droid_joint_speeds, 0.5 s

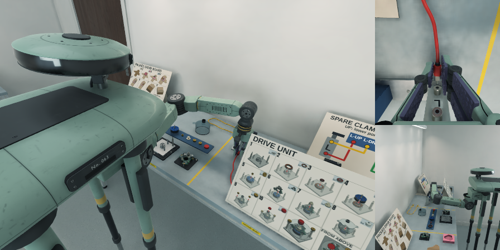R joints -11 98 81 99 80 97 96, 620 -320 45, 0 0 -100, 10 99 0, 13. Torso joints 615. Base. Camera -143 -449 681, 72 42 -55, 51 -86 2

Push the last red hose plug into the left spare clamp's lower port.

[0.02, 0.00, 0.02, -0.09, 0.02, 0.00, 0.07, 0.94, 0.000, 0.000, 0.000, 0.000]
